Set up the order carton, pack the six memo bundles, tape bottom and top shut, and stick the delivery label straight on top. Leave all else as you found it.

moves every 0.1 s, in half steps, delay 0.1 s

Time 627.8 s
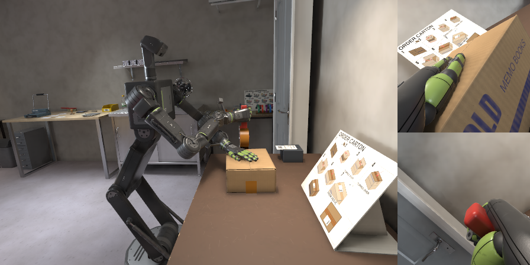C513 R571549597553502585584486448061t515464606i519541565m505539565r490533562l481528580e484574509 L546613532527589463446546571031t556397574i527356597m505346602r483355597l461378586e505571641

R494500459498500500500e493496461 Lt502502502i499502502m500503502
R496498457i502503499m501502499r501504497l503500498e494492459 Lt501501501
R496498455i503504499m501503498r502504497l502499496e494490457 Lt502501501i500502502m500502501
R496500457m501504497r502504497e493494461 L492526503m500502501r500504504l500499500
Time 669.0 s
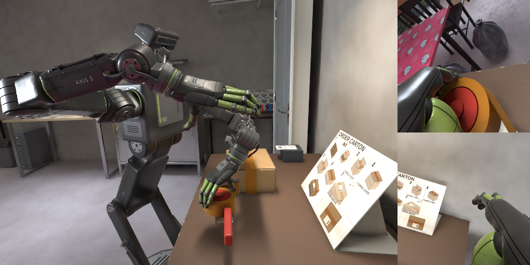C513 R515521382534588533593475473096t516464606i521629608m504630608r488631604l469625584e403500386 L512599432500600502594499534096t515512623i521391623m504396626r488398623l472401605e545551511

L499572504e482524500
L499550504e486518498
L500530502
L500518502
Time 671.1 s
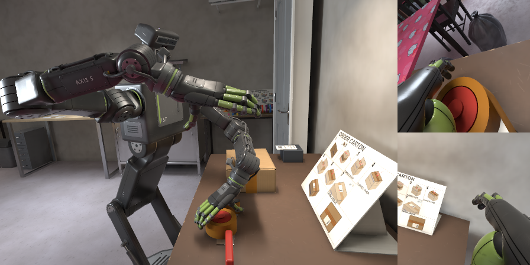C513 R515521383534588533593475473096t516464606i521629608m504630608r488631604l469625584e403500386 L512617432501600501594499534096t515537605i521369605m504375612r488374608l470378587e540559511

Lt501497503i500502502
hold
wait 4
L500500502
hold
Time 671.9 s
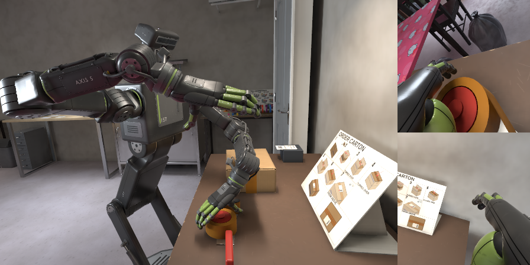C513 R515521383534588533593475473096t516464606i521629608m504630608r488631604l469625584e403500386 L512617432500600501594499534096t515533609i521374611m504374612r487373608l470378587e540559511

hold
hold
L500466502
L500436502
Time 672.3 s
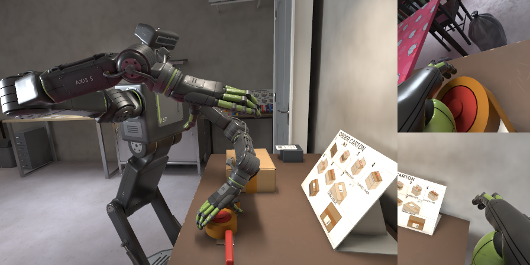C513 R515521383534588533593475473096t516464606i521629608m504630608r488631604l469625584e403500386 L512618432500600501594499534096t515533609i521374611m504374611r487373608l470378587e539559511

L499424504
L497422506
L495416507
L493412509e522460499
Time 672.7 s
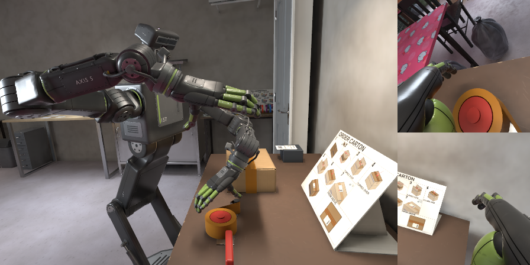C513 R515521383534588533593475473096t516464606i521629608m504630608r488631604l469625584e403500386 L512600432501600501594499534096t515533609i521374611m504374611r488373608l470378587e544554511

L490406511
L490402513500500500500
L490400515
L490402517
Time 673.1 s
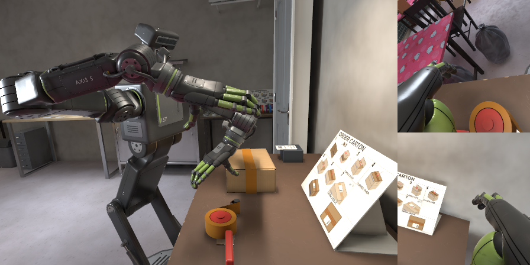C513 R515521383534588533593475473096t516464606i521629608m504630608r488631604l469625584e403500386 L511582434501600501594499534096t515533609i521374611m504374611r488373608l470378587e549545512

L488400514500498502500
L488400514
L488400514e509446491
L488402514
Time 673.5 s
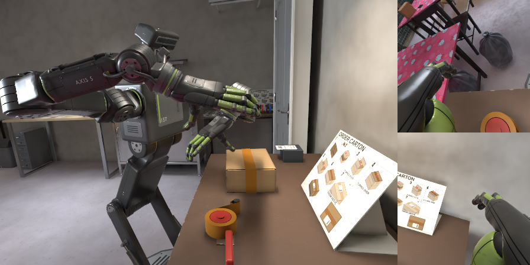C513 R515521383534588533593475473096t516464606i521629608m504630608r488631604l469625584e403500386 L508558437500600500594500535096t515533609i521374611m504374611r488373608l470378587e551536511

L490400515498500500500
L490408515
L492442511
hold
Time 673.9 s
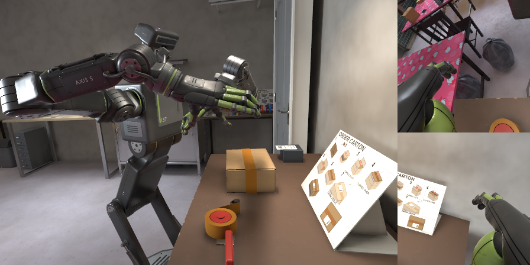C513 R515521383534588533593475473096t516464606i521629608m504630608r488631604l469625584e403500386 L506538439500600499594500535096t515533609i521374611m504373611r488373608l470378587e553524508

L500498502
hold
hold
hold
B498502501
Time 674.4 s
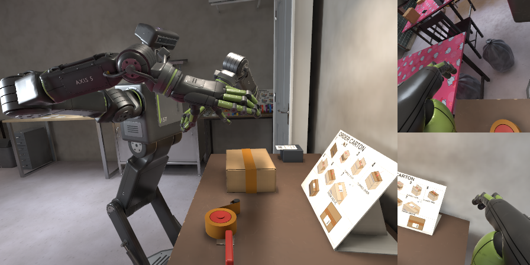C513 R515521383534588533593475473096t516464606i521629608m504630608r488631604l469625584e403500386 L506538439500600500594500535096t515533609i521374611m504374611r488373608l470378587e552523508

B491508506
B482517512
B473526518
B466534523
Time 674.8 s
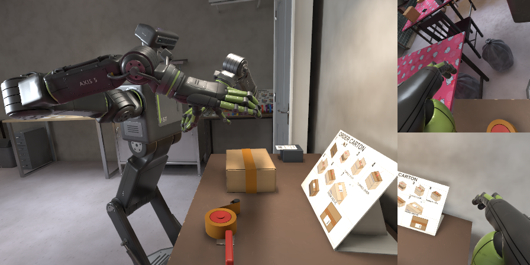C513 R516522385533588534593475474096t516464606i521629608m504630608r488631604l469625584e404500391 L506538442500600500593500536096t515533609i521374611m504373611r488373608l470378587e551523515

B460539527
B456542529
B455542530
B456541529
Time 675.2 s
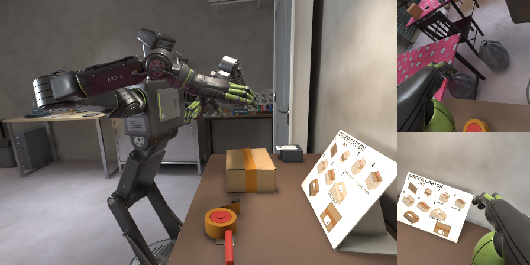C513 R519521414531588536595475482096t516464606i521629608m504630608r488631604l469625584e408500410 L506537470500600499590500543096t515533609i521374611m504373611r488373608l470378587e545523546

B459539528
B465534524
B472527519
B480519513
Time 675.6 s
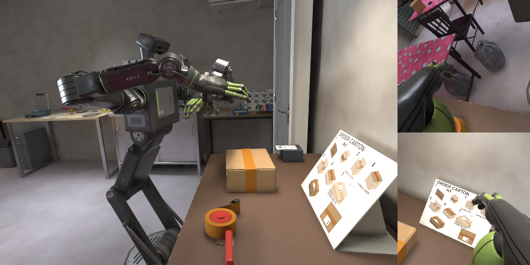C513 R520521448527588539596475491096t516464606i521629608m504630608r488631604l469625584e411500431 L502537502500600500586500551096t515533609i521374611m504373611r488373608l470378587e535523577

B489511508
hold
hold
hold
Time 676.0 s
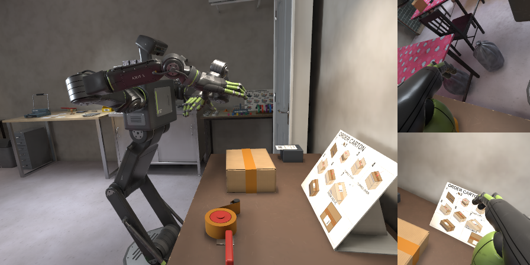C513 R521521458526588539596475493096t516464606i521629608m504630608r488631604l469625584e411500438 L500537512500600499585500553096t515533609i521374611m504373611r488373608l470378587e532523588

hold
hold
hold
hold
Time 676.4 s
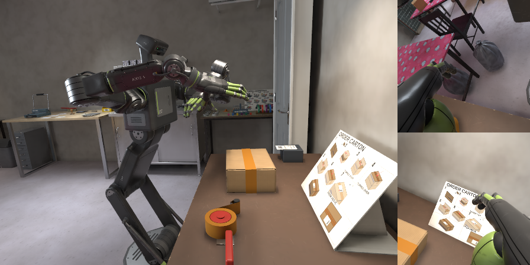C513 R521521457526588540596475493096t516464606i521629608m504630608r488631604l469625584e411500438 L501538510500600500585500553096t515533609i521374611m504373611r488373608l470378587e532523588

hold
hold
Lt500499501i500501501
R497496506 Lt500495505i500505505m500503503r500501501
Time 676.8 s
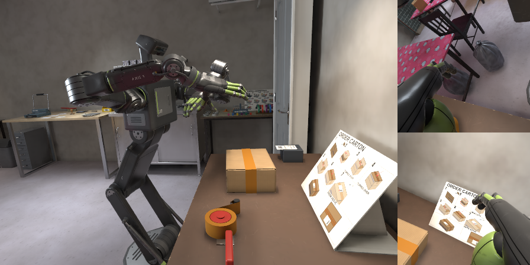C513 R521521457526588539596475493096t516464606i521629608m504630608r488631604l469625584e411500438 L500538511500600500585500553096t515533609i521374611m504373611r488373608l470378587e532523587

Lt502489509i500512510m500509508r500506505l501503503
Lt501484511i500515511m500516512r500511509l500506506
Lt501484509i500515509m500512509r500513510l501513512
Lt501489505i500511505m500512506
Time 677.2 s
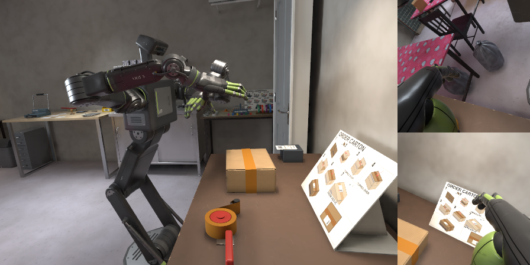C513 R521521457526588539596475493096t516464606i521629608m504630608r488631604l469625584e411500438 L500538511500600500585500553096t516524618i521384619m504381619r488378612l470381590e532523588

Lt499494502m500507503r500509505
Li500502501r500507504l501506504
Ll501505503
hold
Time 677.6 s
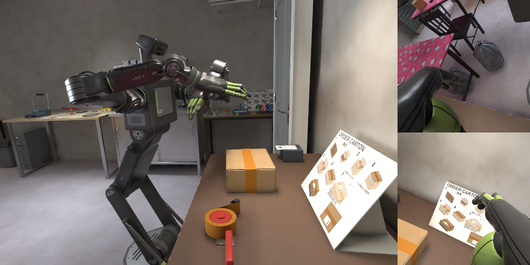C513 R521521457526588540596475493096t516464606i521629608m504630608r488631604l469625584e411500438 L501538511500600500585500553096t516513623i521394624m504393625r488389620l471391599e532523587

Lr500501500
Rt504503503i501501499m500501500 Ll500501501
Rt532524511i502505497m500505500r500501500
Rt559556506i504509494m500512499r498505499l498500500 Ll500500501
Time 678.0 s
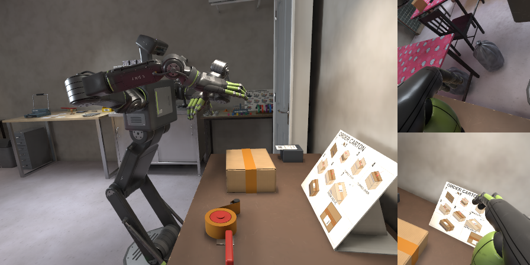C513 R521521457526588540596475493096t518465607i521630607m504630608r488631604l469625584e411500438 L500538511500600500585500553096t515512623i521394624m504394625r488393622l472396602e532523587

Rt563588487i504509493m500516498r497507498l495499500
Rt531604465i504509492m500518493r495511495l492498501
Rt490591458m500511495r497507496l493499501
Rt474555473l495499500
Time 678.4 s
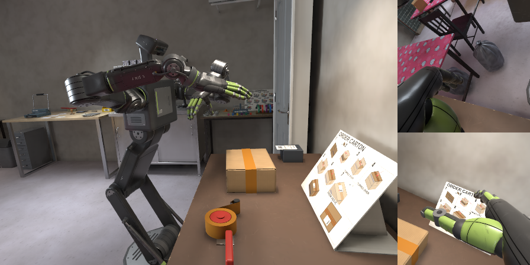C513 R521521457526588540596475493082t587547600i525640600m504648605r485639602l465623586e411500438 L500538511500600500585500553096t515512623i521394624m504394625r488393621l472397603e532523587

Rt477523492r499502498 Ll500498499
Rt488506500l499501499
Rt491504501
Rt494503500
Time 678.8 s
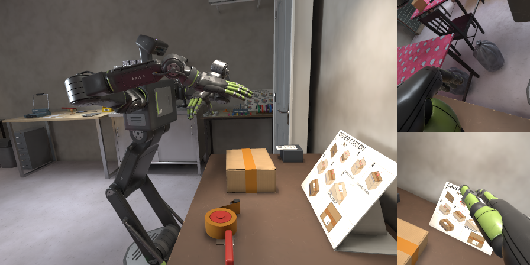C513 R521521457526588540596475493032t561601574i527643597m504653602r482644598l461622586e411500438 L500538511500600500585500553096t515512623i521394624m504394625r488393621l472396602e532523587

L499498504t500496501i500502501m500502500r500503500l500502501
R489518521499498492500l500501499 L512504518496490499500t500482502i500512501m500512500r500512500l500509505
R478546545500494482500t501499500 L530512534490474499500r500512500
R469562562501492478500 L538516544486466498500t500486500i500512500m500512500r500512500
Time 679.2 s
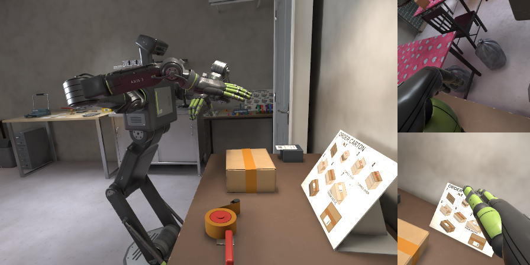C513 R520524460529587540595471494029t556604574i527643597m504653602r482645598l460624585e409502438 L503539513501600498581501558086t515503625i521402626m504400625r488401622l472400605e533524590

R466564568503492476500t499500500l499501499 L540518546486464498500t500490500i500511500m500512500r500512500l501510503
R467566566503492476500t499500500 L542518544488464496500t500488500i500512500m500512500r500512500l501511503
R467566560501492476500 L543518542488466496500t500485500i500512500m500512500r500512500l500512502
R478546541502496484500 L541518542486466498500t500488500i500512500m500512500r500512500l499508499
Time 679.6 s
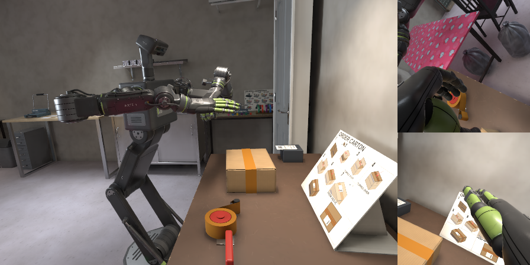C513 R513539474542580543589454499030t555604574i527643597m504653602r482645598l460624584e399513438 L512543522505599489563506578056t515487625i521416625m504415625r488415622l473415610e536530608

R491518519 L538520544486466498500t500492500i500512500m500512500r500512500
R497500508 L540520544488466498500t500498500i500505500m500507500r500505500l500507499
L540518544488466498500t500498500i500505500m500505500r500505500l500505500
L540518544488464496500t500496499m500501500l500506500
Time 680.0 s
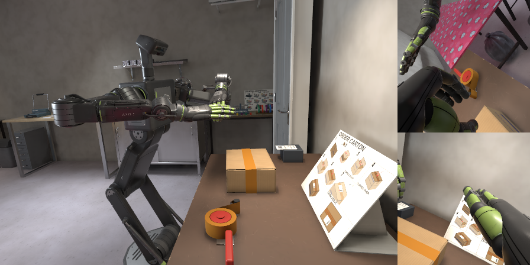C513 R511543477545577544587450500030t555604574i527643597m504653602r482645598l460624584e396516439 L521547530510598481541514590035t515478625i521428625m504427625r488427622l472423609e535536625

L541518542488464496500t499500500i500502500m500501500r500501500l500501500
L539518542486466498500t500494498i500504499m500502499r500501500l500502500
R500498502 L539518542486466498500t500501500i501500500m500502500
L541518542488466496500i500499500l500501500
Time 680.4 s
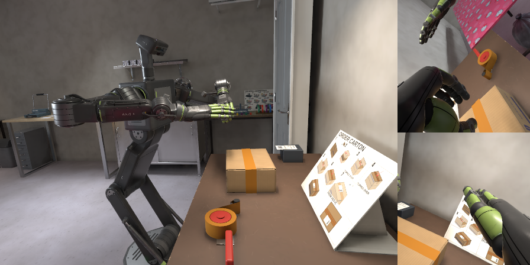C513 R511543477545578544587450500030t555604574i527643597m504653602r482645598l460624584e395516439 L531552539518595475515523596029t515474624i521431625m504429625r488429622l472427609e530541641

L541520542488466496500i500498500
L539520542486466496500
L539518542486466496500
L539518542488464498500
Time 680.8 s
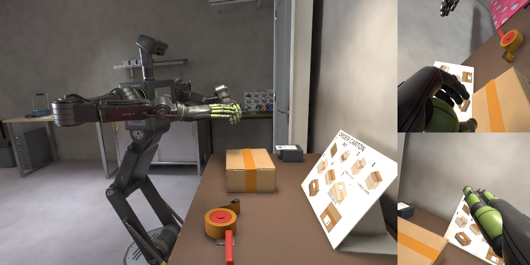C513 R512543477545578544587450500030t555604574i527643597m504653602r482645598l460624584e396516439 L540556548527592472491532594031t515476624i521430625m504430625r488429622l472428609e523544654

L539518542488464498500
L541520540488466496500
L541520540488466496500
L539518540486464496500
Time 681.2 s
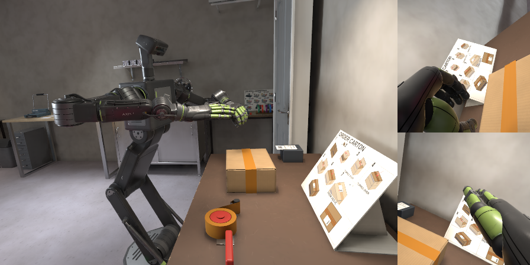C513 R512543477545578544587450500030t555604574i527643597m504653602r482645598l460624584e396516439 L550560556536589472467540585031t515476624i521430625m504430625r488429622l472428609e515548663

L539518542486464496500
L539518540488466498500e474518515
L539518540488466498500e477520509
L541518540488464496500
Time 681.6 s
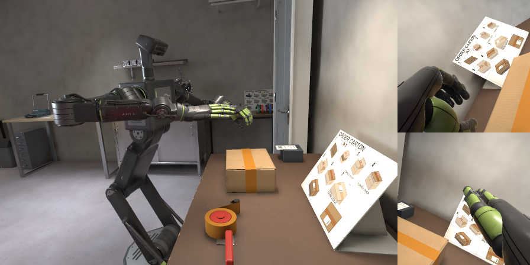C513 R512543477545578544587450500030t555604574i527643597m504653602r482645598l460624584e396516439 L559565565545586474447549569031t515476624i521430625m504430625r488429622l472428609e509552668

L539520540488464496500
L539520538488464496500
L539520538488466496500
L541518540488466496500
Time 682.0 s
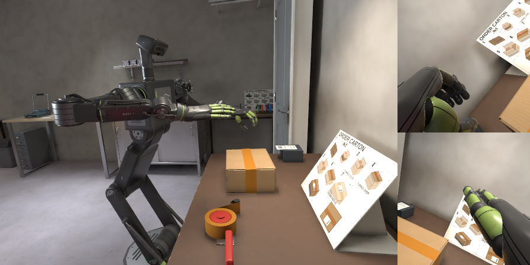C513 R512543477545578544587450500030t555604574i527643597m504653602r482645598l460624584e396516439 L569569574553582479432556547031t515476624i521430625m504430625r488429622l472428609e503559667

L541520540488466496500
L545524543488470498500
L546528545490474499500
L550534547492478497500e486512496
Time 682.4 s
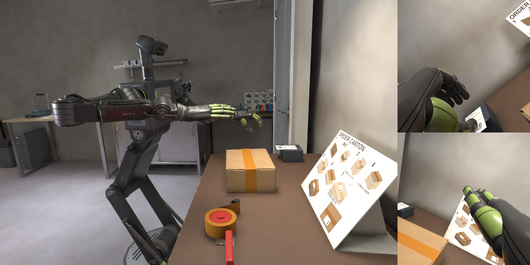C513 R512543477545578544587450500030t555604574i527643597m504653602r482645598l460624584e396516439 L577574582558580485424560527031t515476624i521430625m504430625r488429622l472428609e498566664

L553540552494484497500e490506501
L559544557496490497500e491502505
L559548557498494500500
L543534542
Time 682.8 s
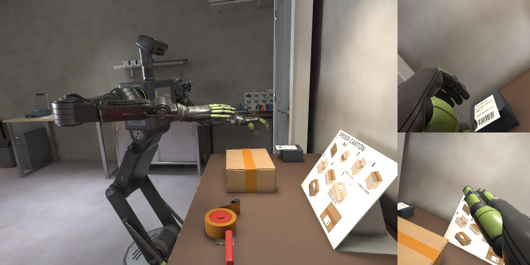C513 R512543477545578544587450500030t555604574i527643597m504653602r482645598l460624584e396516439 L591584594560579489422561514031t515476624i521430625m504430625r488429622l472428609e496568664

L516512518
hold
hold
hold
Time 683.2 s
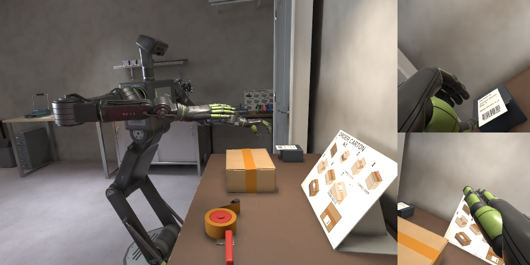C513 R512543477545578544587450500030t555604574i527643597m504653602r482645598l460624584e396516439 L595588598560579489422561514031t515476624i521430625m504430625r488429622l472428609e496568665

hold
L500498502
R500500500
hold
hold
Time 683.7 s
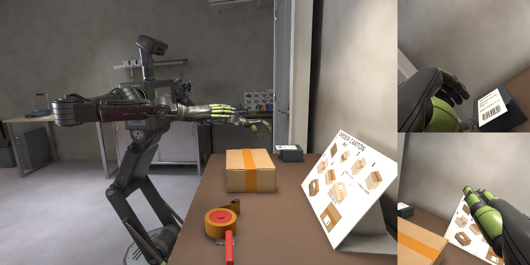C513 R512543477545578544587450500030t555604574i527643597m504653602r482645598l460624584e396516439 L595588598560579489422561514031t515476624i521430625m504430625r488429622l472428609e496568665

L502526498496500483500
L505554495494500469500
L501558494496500471500
L500540498497500477500
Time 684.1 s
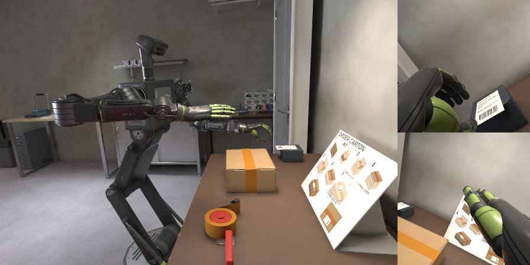C513 R512543477545578544587450500030t555604574i527643597m504653602r482645598l460624584e396516439 L597595597571569487432572512031t515476624i521430625m504430625r488429622l472427609e490576659

L502530500497500479500
L502532498497500481500
L506538497498498488500e480528441
L510536497497498490500e522492505
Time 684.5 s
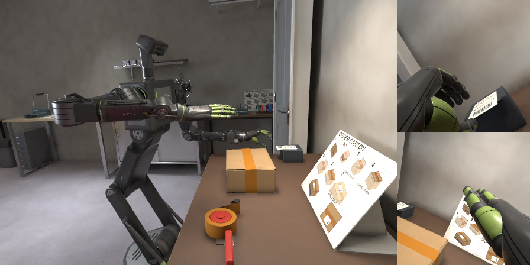C513 R512543477545578544587450500030t555604574i527643597m504653602r482645598l460624584e396516439 L598600597579559485442581510031t515476624i521430625m504430625r488429622l472427609e478589642

L514522500498500486500e541478528
L520518499498502488500
L535512495497500492500
L543506494499500496500
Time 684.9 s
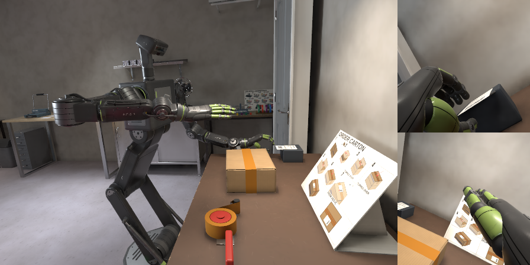C513 R512543477545578544587450500030t555604574i527643597m504653602r482645598l460624584e396516439 L602608596584551485449586509031t515476624i521430625m504430625r488429622l472427609e485586644

L542504492
L537502495
L531502496
L518500499
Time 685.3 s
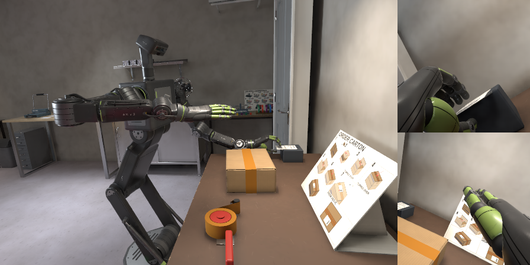C513 R512543477545578544587450500030t555604574i527643597m504653602r482645598l460624584e396516439 L611609594585550485451586509031t515476624i521430625m504430625r488429622l472427609e495583640

L506498499
hold
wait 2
Lt500496500i500504500m500505500r500505500l500505500
hold
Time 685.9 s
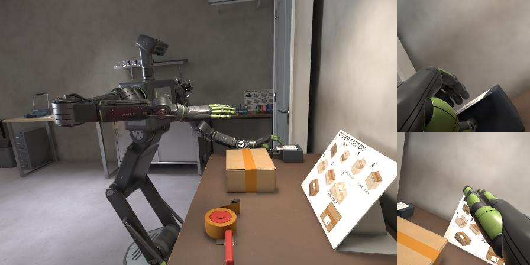C513 R512543477545578544587450500030t555604574i527643597m504653602r482645598l460624584e396516439 L613609593585550485450586509031t515476624i521430625m504430625r488429622l472427609e498582638

Lt500496500m499505500r500505500l500505500
Lt500496500i500504500m499505500r500505500l500505500
Li500504500m500505500r500505500l500505500
Lt500497500m500505500r500505500l500505500
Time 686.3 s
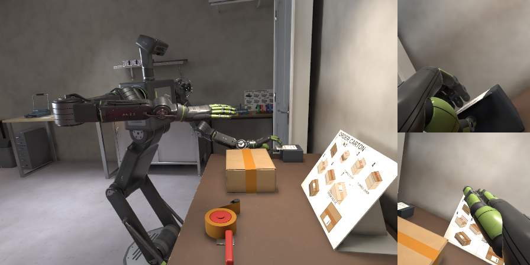C513 R512543477545578544587450500030t555604574i527643597m504653602r482645598l460624584e396516439 L613609593585550485450586509023t515472624i521434625m504435625r488435622l472433609e498582638

Lt500497500i500504500m500505500r500505500l500505500
Lt500496500i500504500m500505500r500505500l500505500
Lt500496500i500504500m500500499r500505500l501505500
Lt500496500i500504500m500500499r500505500l501505500
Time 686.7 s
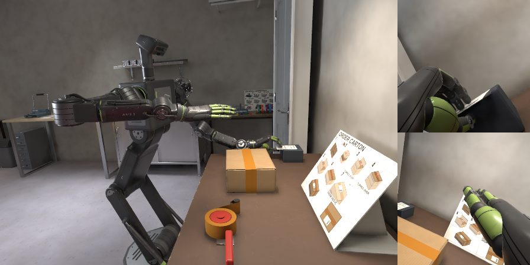C513 R512543477545578544587450500030t555604574i527643597m504653602r482645598l460624584e396516439 L613609593585550485450586509014t515469624i521438625m504441626r488441622l472439609e498582638

Lt500496500i500504500r500505500l500505500
Lt500496500i500502500r500500499l500504500
Lt500496500i500499500r500500499l500503500
Lt500496500
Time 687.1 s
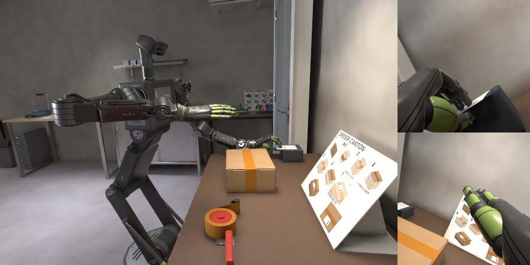C513 R512543477545578544587450500030t555604574i527643597m504653602r482645598l460624584e396516439 L613608593585550485451586509007t515463624i521442625m504441625r488445622l472446609e498582638

Lt499496500
Lt499496500
Lt500498499i500502499l500497500
Lt501494497i500505498m500502499
